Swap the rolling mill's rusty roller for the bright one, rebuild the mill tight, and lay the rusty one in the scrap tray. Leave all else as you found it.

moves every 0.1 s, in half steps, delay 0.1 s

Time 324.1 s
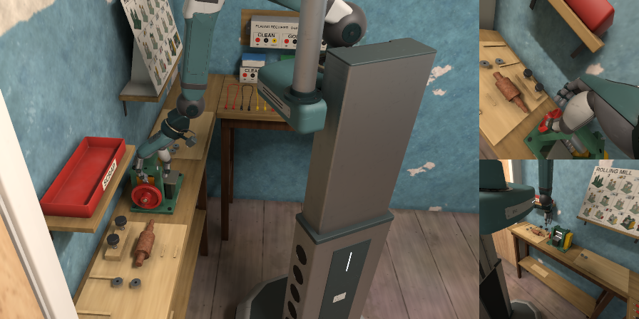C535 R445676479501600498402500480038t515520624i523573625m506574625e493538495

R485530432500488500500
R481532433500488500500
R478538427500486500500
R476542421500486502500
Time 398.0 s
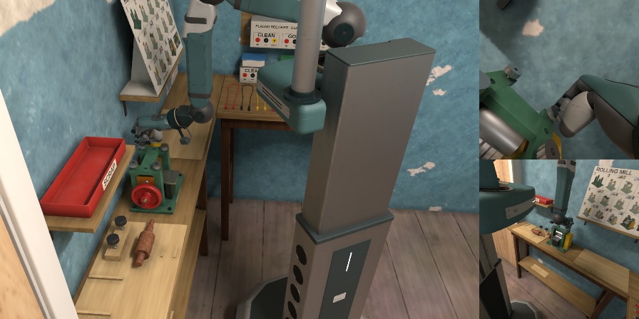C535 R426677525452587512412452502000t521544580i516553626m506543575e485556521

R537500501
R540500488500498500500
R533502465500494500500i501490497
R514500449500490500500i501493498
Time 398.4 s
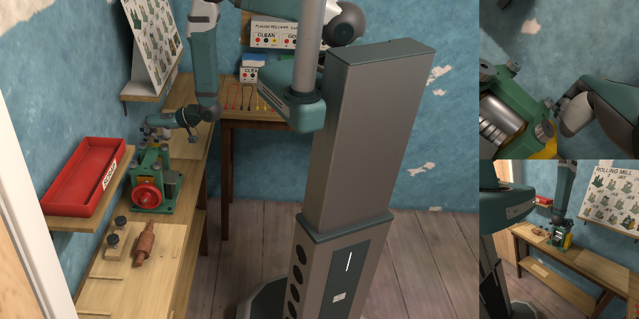C535 R433676527452587513413452503000t521544580i517551625m506543575e485556523

R483500455500490500500i500497499
R456500474500494500500i500501500
R457500500i500503501
R469500518500502500500
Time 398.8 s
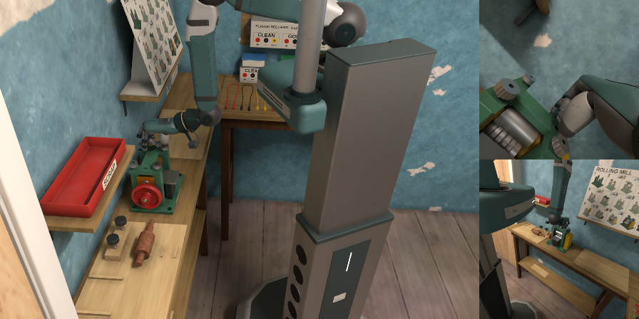C535 R430677518452587510413452498000t521544580i518546624m506543575e484556517

R486500526500506500500i500502501
R498498527500506500500
R507500527500506500500i499501500
R514500525
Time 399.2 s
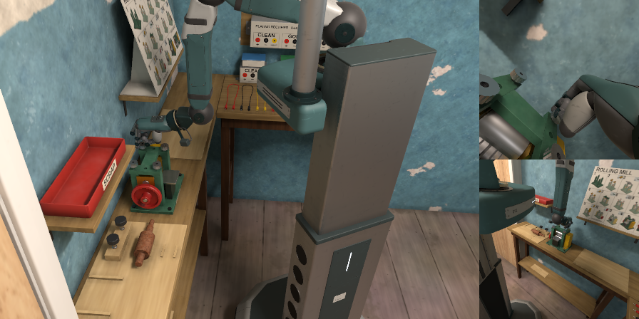C535 R426677522452587511412452500000t521544580i518550625m506543575e484556520

R522500521500504500500
R528500514500504500500i501492498
R536500503i501490497
R541500490500498498500
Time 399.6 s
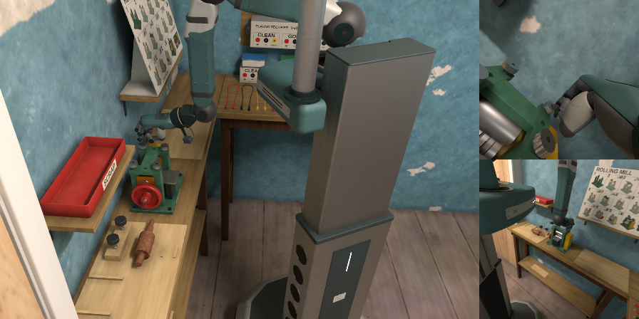C535 R429677527452587513413451503000t521544580i516555626m506543575e485556523

R533500465500494498500
R514500449500490500500i501495498
R483500457500490500500i500501500
R459500475500494500500
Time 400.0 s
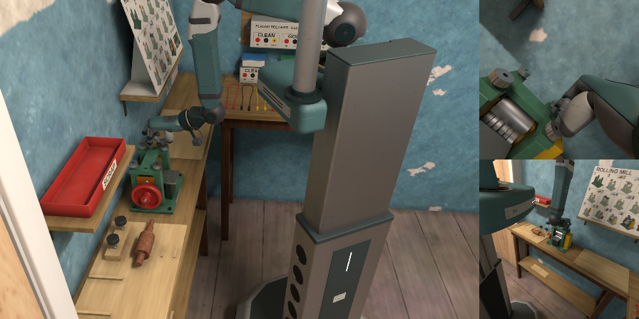C535 R435677521452587511412452500000t521544580i518545623m506543575e485556519

R457500500
R469500518500504500500i500502501
R486498526500506500500
R498500527500506500500i499502501
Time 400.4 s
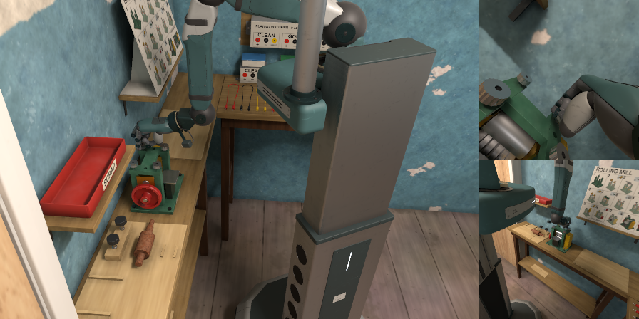C535 R426677520452587510412452499000t521544580i517547624m506543575e484556518

R507500527500506500500i499500500
R513500526
R522500521500504500500
R528500514500504500500
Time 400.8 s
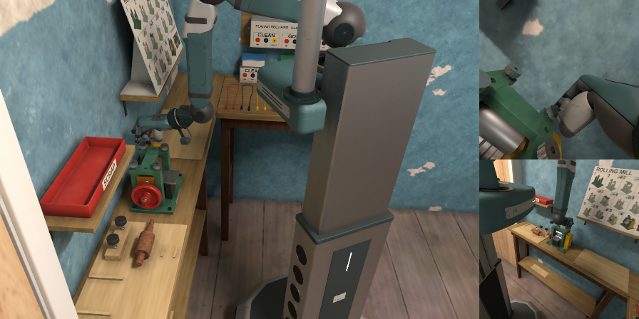C535 R426677525452587512412452502000t521544580i516554626m506543575e485556521

R537500501i501491497
R540500488500498500500i502490497
R533500465500494500500i502489496
R514502447500490500500i502490497
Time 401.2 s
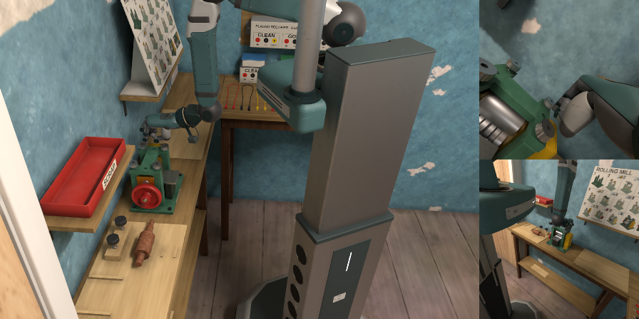C535 R433677527452587512413452503000t521544580i517552626m506543575e485556523

R482502453502490500500i500498500
R457500476i499503501
R457498502
R471498517500504500500
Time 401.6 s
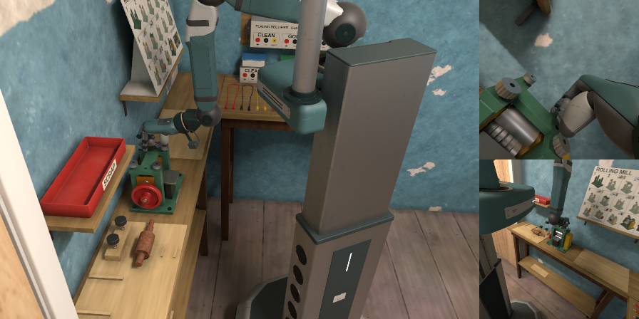C535 R430677518452587510412452497000t521544580i518545624m506543575e484556517

R487500524500506500500
R498500527500506500500
R507500529500506500500i500502501
R516500531500506500500i500502501
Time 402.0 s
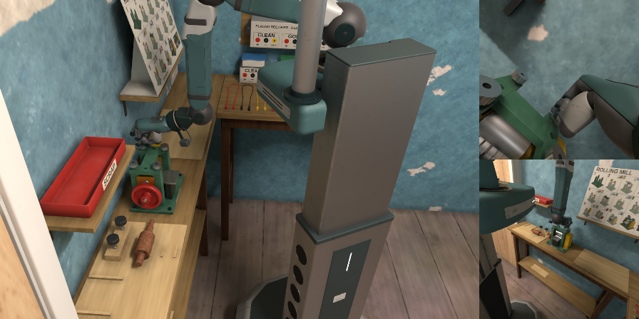C535 R425677522452587511412452500000t521544580i517548624m506543575e484556520

R525500525i500499500
R531500515500504500500i500496499
R538502503i500495499
R541502498i501495498
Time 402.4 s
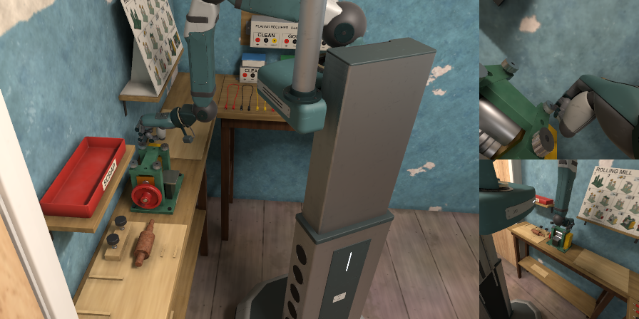C535 R429677528452587513413452503000t521544580i516554626m506543575e485556523

R531502499i502490497
R512500497i501494498
R502500500i500499500
hold
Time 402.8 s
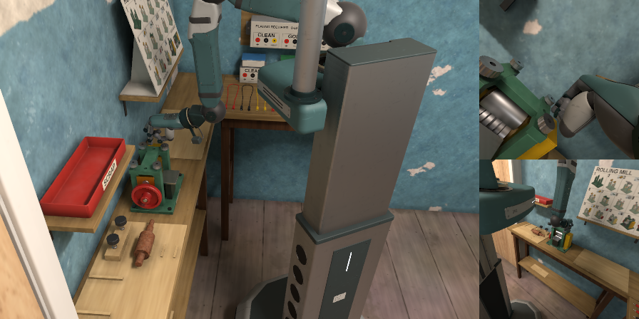C535 R435677527452587513413452504000t521544580i518547624m506543575e485556523

hold
hold
R503500470500494500500
R501500446500488500500
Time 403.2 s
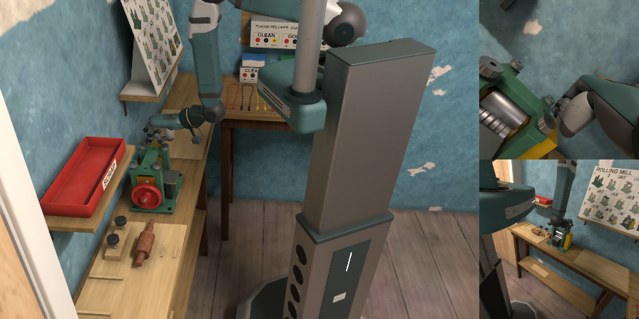C535 R435677527452587513413452503000t521544580i517548625m506543575e485556523

R480500451500490500500
R456498472500494500500
R457500500
R469500518500504500500
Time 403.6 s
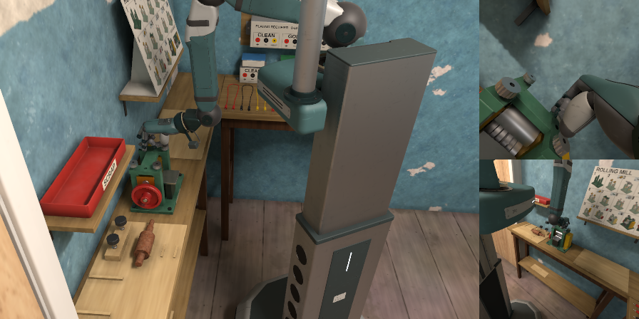C535 R430677518452587510412452497000t521544580i517548624m506543575e484556517

R486498526500506500500
R498498527500506500500
R507500527500506500500
R513500528500506500500
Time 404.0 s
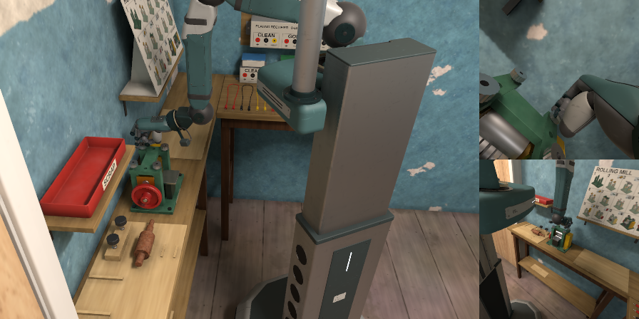C535 R426677522452587511412452500000t521544580i517550625m506543575e484556520

R522500523
R531500515500504500500
R539502501
R542502487500498500500i501493498
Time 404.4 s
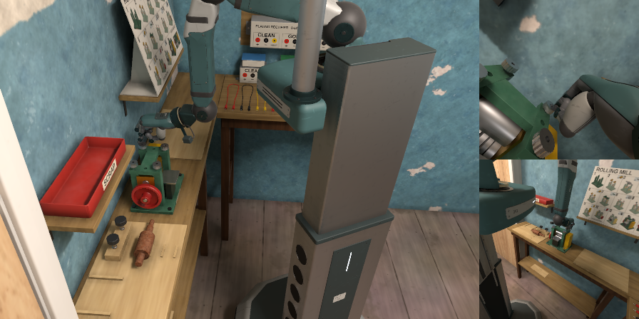C535 R429677528452587513413452503000t521544580i516553626m506543575e485556523

R533502465500494498500i502489497
R518500446500488498500i501491498
R488498437500488500500i502490497
R461498433502488500500i502488497
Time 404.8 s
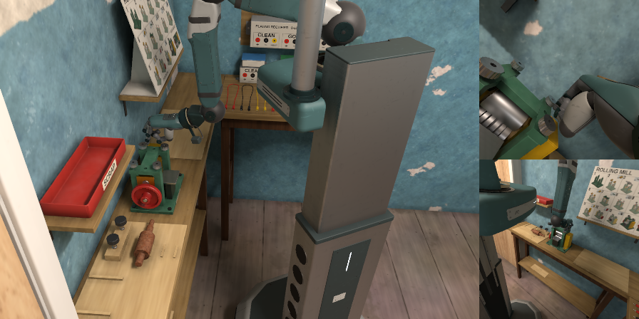C535 R434677527452587511412452502000t521544580i516556627m506543575e485556522

R498500484502500500500i502488496 B500500500
R497500486502500500500i502487496
Ri502488496
hold
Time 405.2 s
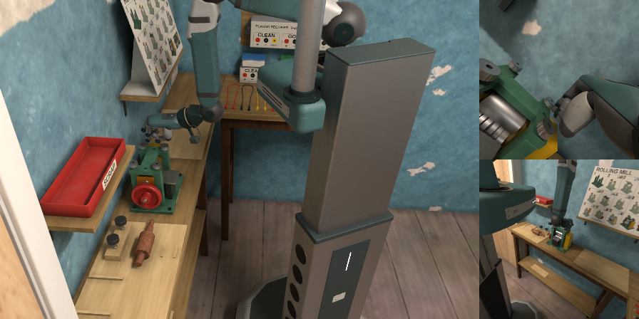C535 R433676527452587513413451503000t521544580i517549625m506543575e485556523

R504502483
R501500489i500498499
Ri500501501
R501500504i500502501
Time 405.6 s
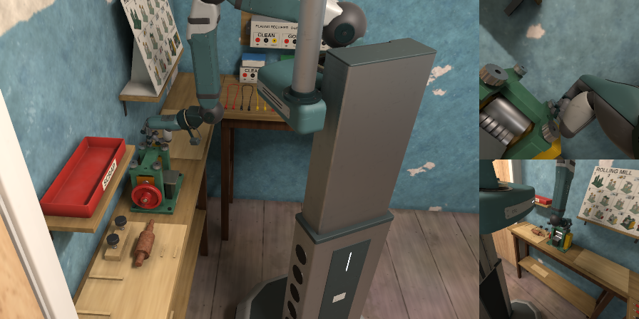C535 R433677524452587512412452502000t521543580i518542623m506543575e485556522

Ri500502501
Ri499504501
R501500498i499503501
R504490499
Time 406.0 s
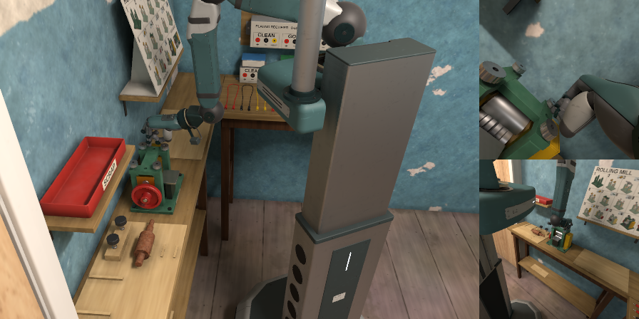C535 R433677525452587512412452502000t521544580i518545624m506543575e485556522

R507478502
R508482506500502500500
R505498513
R502512510500502500500
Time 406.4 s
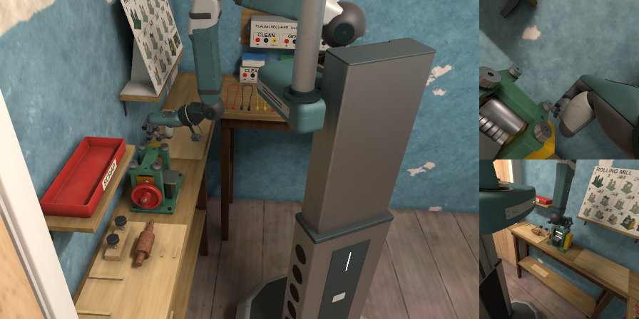C535 R434674526452587512412452503000t521544580i517547624m506543575e486553522

R499518504
R500514500
hold
hold
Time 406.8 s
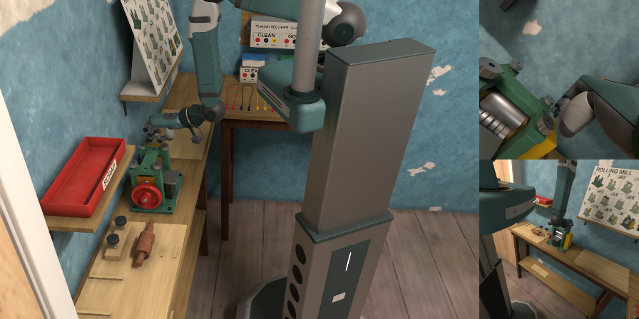C535 R435677527453587513412452503000t521544580i517547624m506543575e485556523

R500498500
R499482494500498498500
R498468482497496497500
R497472453495492495500
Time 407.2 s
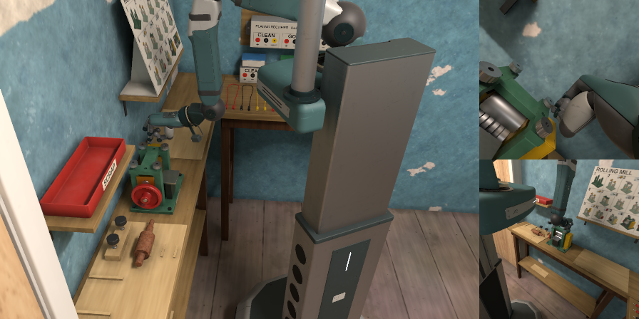C535 R434674526453588512412452503000t521544580i517547624m506543575e485554523

R494488427492488492500
R491494416489488490500
R490498418489488490500
R492508436494490491500
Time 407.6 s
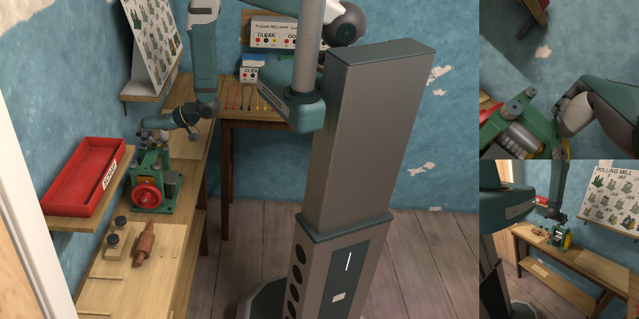C535 R433672510458591503409458499000t521544580i517547624m506543575e487548515

R498518457497494495500
R501520477
R500516492
R500508498500500500500
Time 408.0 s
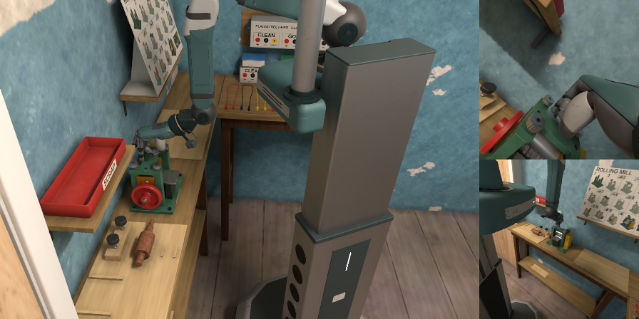C535 R432675502461592498408461496000t521544580i517547624m506543575e486549509

hold
hold
R507500471500494500500
R511500446500488500500
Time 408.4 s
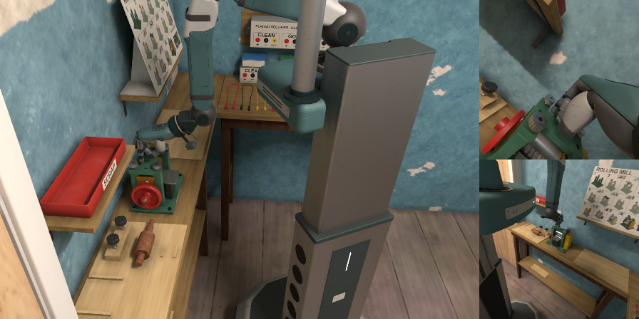C535 R432676502461592498408461495000t521544580i517547624m506543575e486550509

R489500447500490500500
R462500464500494500500
R459500492
R468500512500504500500
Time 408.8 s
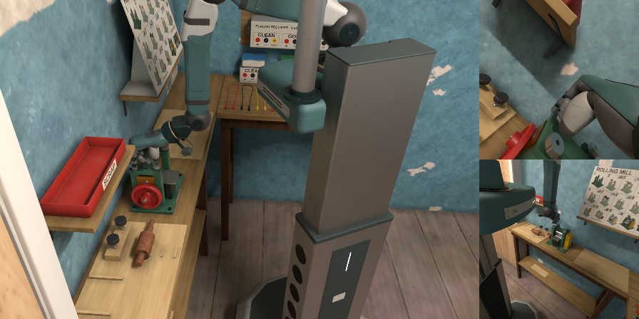C535 R428676492461592496409461489000t521544580i517547624m506543575e486551503

R481498523498506500500
R494498526500506500500
R501500529500506500500
R508500531500506500500
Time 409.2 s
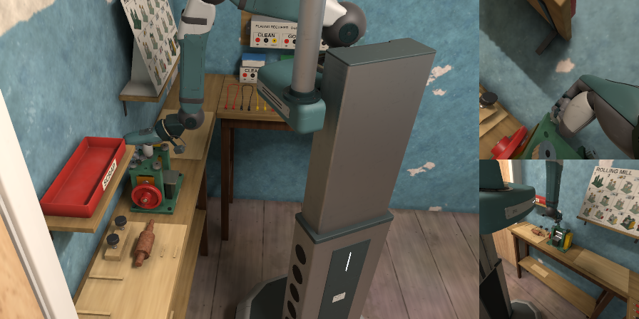C535 R424676496461592497408461493000t521544580i517551625m506543575e486552505

R519500526
R528500520500502500500
R535500508i501494498
R542500494i501493498
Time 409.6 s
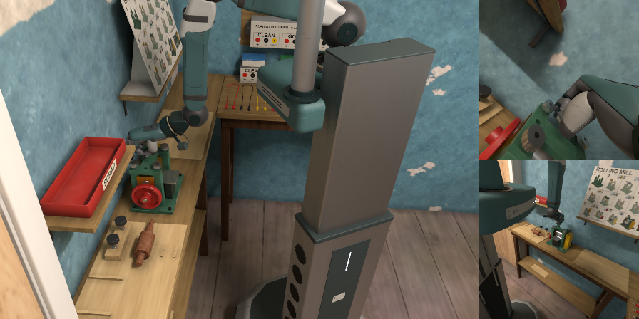C535 R427676502461592498408461496000t521544580i516554626m506543575e486551508

R538500470500494500500i501492498
R522500449502488500500i501494498
R492500452502490500500i500498499
R465500467500494500500i500501501
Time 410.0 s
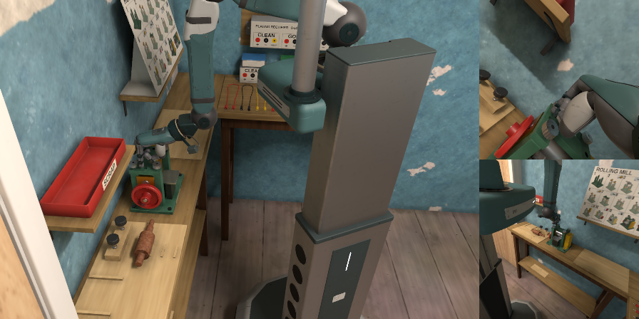C535 R433676495461592496408461490000t521544580i518545624m506543575e486551505

R459500494498500500500i499503501
R466500514500504500500
R481500523500506500500
R492498527500506500500
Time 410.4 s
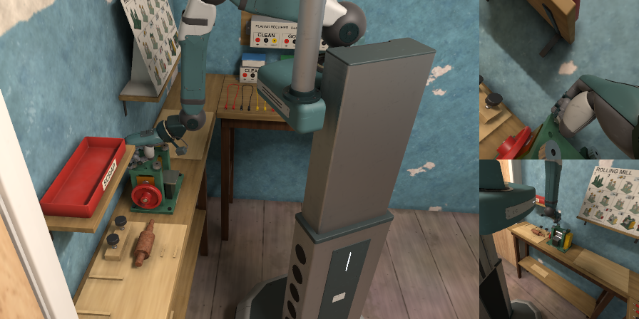C535 R425676494461592496408461491000t521544580i517547624m506543575e486552504

R501500529500506500500
R509500529
R519500526500504500500
R528500520500504500500i501495499
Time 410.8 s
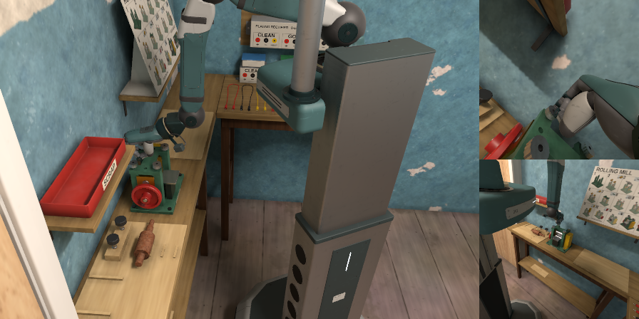C535 R425676500461592498408461494000t521544580i516552626m506543575e486552507

R537500509i501494498
R542500494500498500500
R538500470500492500500i501495498
R523500451500490500500i501495498
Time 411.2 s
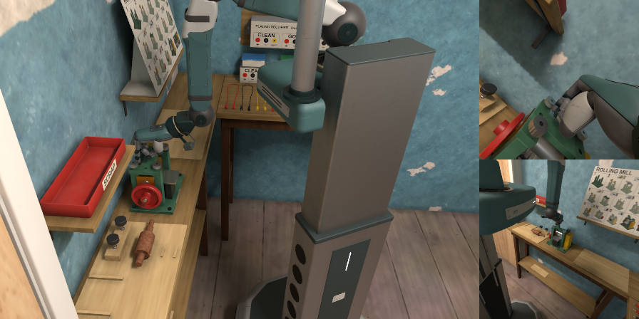C535 R432676501461592497408461495000t521544580i517548624m506543575e486551508

R490502453500490500500i500499500
R463502468i500500501
R459500494
R468498512500502500500i500501500
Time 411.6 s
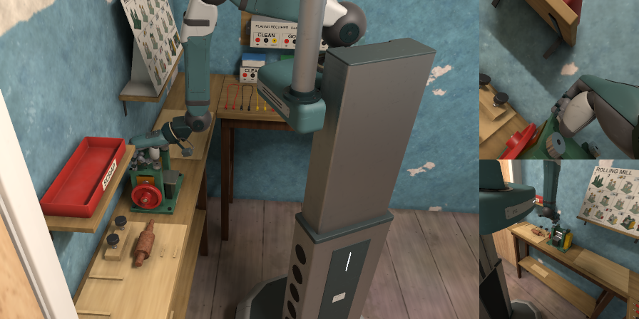C535 R428676492461592495409461490000t521544580i517547624m506543575e486552503

R481498523500506500500
R493498529500506500500
R501500531500506500500
R510500531
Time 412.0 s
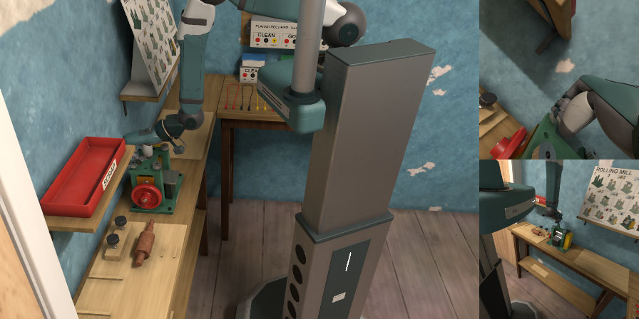C535 R424676496461592497408460493000t521544580i517549625m506543575e486552505

R521500526500504498500
R530502519
R539502507i500495499
R544502493500498500500
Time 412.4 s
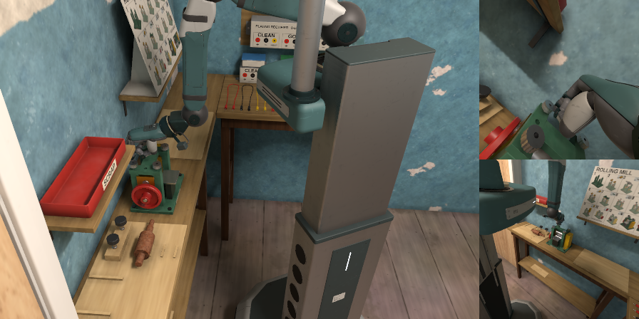C535 R427676502461592498408461496000t521544580i517551625m506543575e486551508

R536500470500494500500
R521500452500490500500
R491500455500490500500
R466502469500494500500i500501500
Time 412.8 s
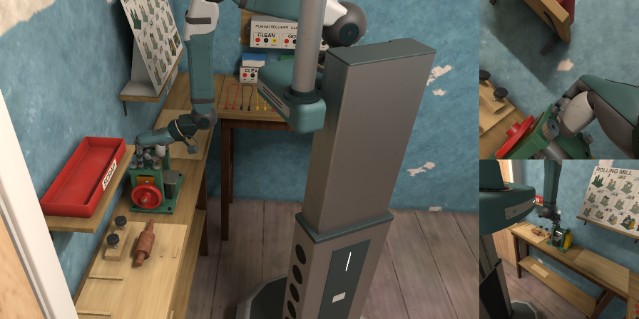C535 R433676495461592496408461491000t521544580i517547624m506543575e486551505

R459500492500500500500
R466500513
R482498525500506500500
R495498528500506500500
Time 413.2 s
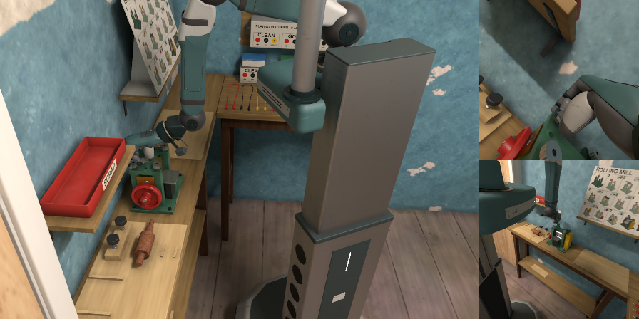C535 R425676494461592496408461491000t521544580i517548624m506543575e486552504

R501500529500506500500i499503501
R507500527i500496499
R516500525500504500500
R526498520500504500500i501492498
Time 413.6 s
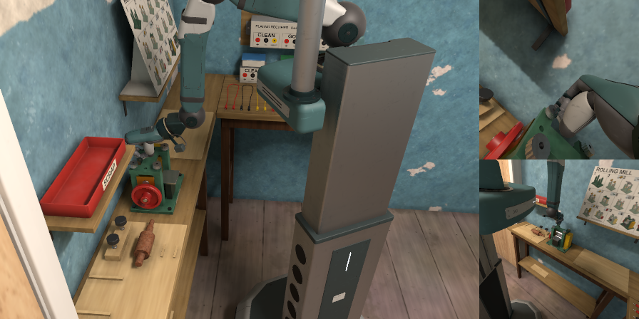C535 R425676500461592498408461494000t521544580i516554626m506543575e485552507

R536500514i501491497
R541500506i502490497
R529500501
Ri499500500
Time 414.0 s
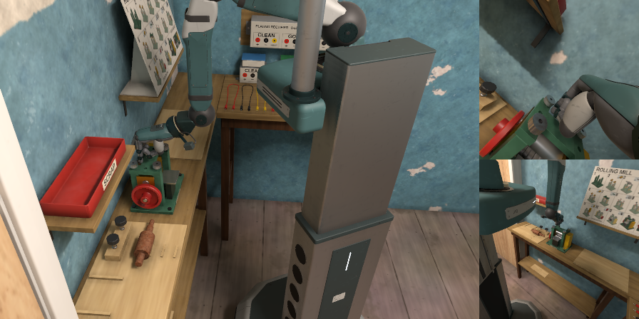C535 R432676502461592498408461496000t521544580i518545624m506543575e486551508

Ri499502501
hold
R503500495i500502501
R510500473500494500500
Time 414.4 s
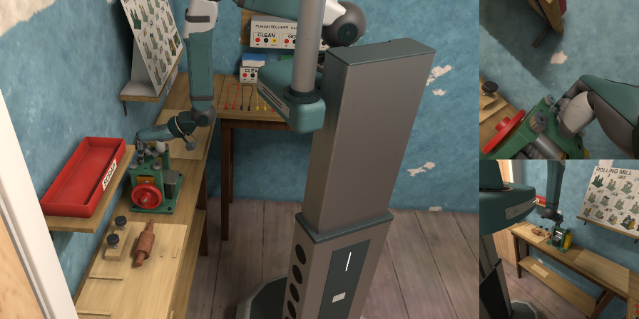C535 R432676502461592498408461496000t521544580i517546624m506543575e486551508

R510500450500488500500
R487500450500490500500
R463500466500494500500
R457500492500500500500
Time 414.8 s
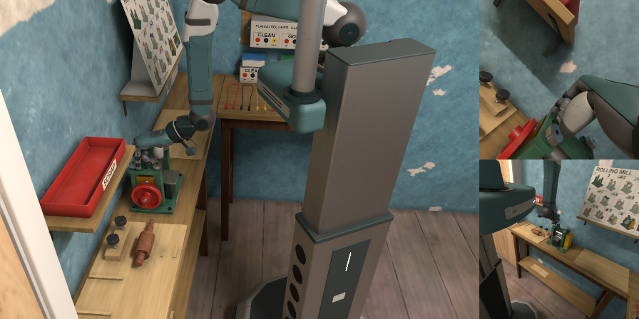C535 R431677493461592496409461490000t521544580i518548624m506543575e486551503

R466500513500504500500
R481498523500506500500
R494498526500506500500
R502500526500506500500
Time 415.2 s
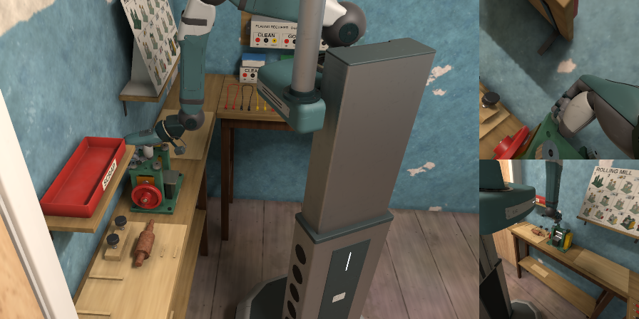C535 R424676496461592497408461492000t521544580i517550625m506543575e486552504

R509500527i500497499
R517500527500504500500i500496499
R526500520500504500500i500495499
R535500510i501492497
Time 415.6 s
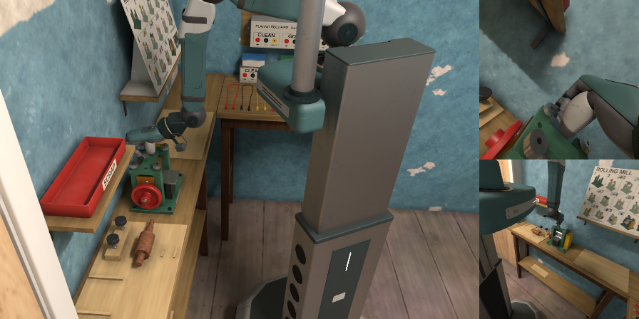C535 R426676501461592498408461495000t521544580i516554626m506543575e485552507

R542500496500498500500i501490497
R538500470500494500500i502489496
R523500451500490500500
R491502455500490500500i500501500
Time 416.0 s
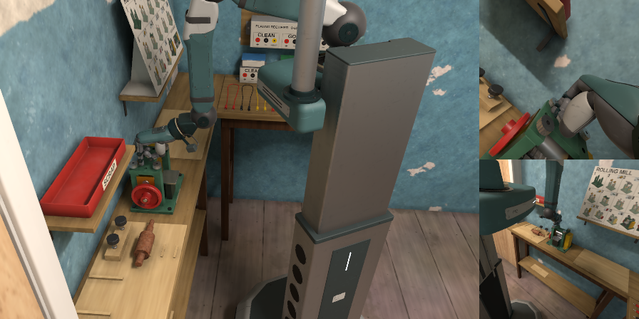C535 R433676498461592497408461493000t521544580i518544623m506543575e486551506

R463502468500494500500i499504502
R457500492
R468498512500504500500
R483498525500506500500
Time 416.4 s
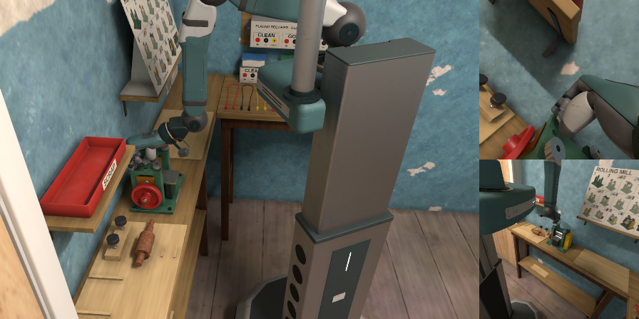C535 R426677493461592496409461490000t521544580i517548625m506543575e486552503

R495500528500506500500
R501500529500506500500
R507500529
R516500525500504500500
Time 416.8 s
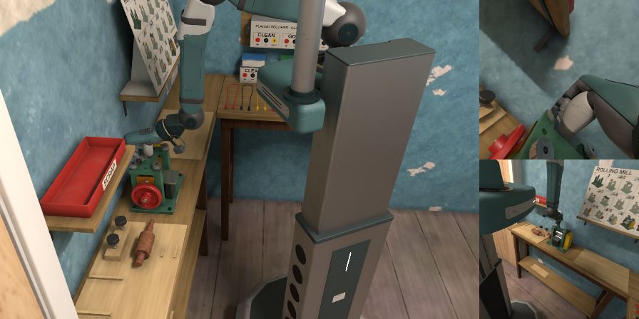C535 R424677498461592497408461494000t521544580i516552626m506543575e485552506

R528500520500504500500
R537500509i501494498
R542500494500498500500i501493498
R536500470500494500500i502490497
